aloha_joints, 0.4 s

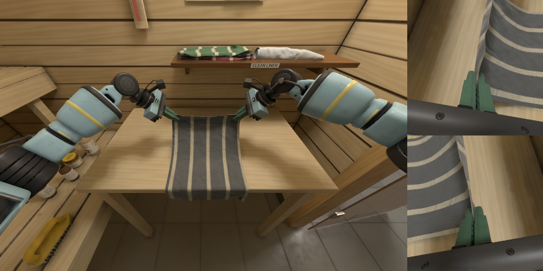R joints 121 34 -87 70 -71 60 -64, 686 -137 941, 26 56 -78, 95 0 32, 2. L joints 105 28 -57 68 93 -72 115, 687 115 939, 23 -65 -73, -95 1 -31, 2. Torso joints 354. Base. Head 0 42. Camera 216 0 1261, 74 0 -67, 0 -100 0
[1.825, 0.487, -1.002, 1.183, 1.619, -1.251, 1.999, 0.02, 2.112, 0.588, -1.514, 1.224, -1.240, 1.047, -1.120, 0.02, 0.354, 0.000, 0.000, 0.000, -0.002, 0.732]

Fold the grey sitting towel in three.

[1.712, 0.578, -1.032, 1.367, 1.536, -1.063, 1.992, 0.00, 2.044, 0.683, -1.556, 1.424, -1.397, 0.827, -1.053, 0.00, 0.354, 0.000, 0.000, 0.000, -0.004, 0.732]
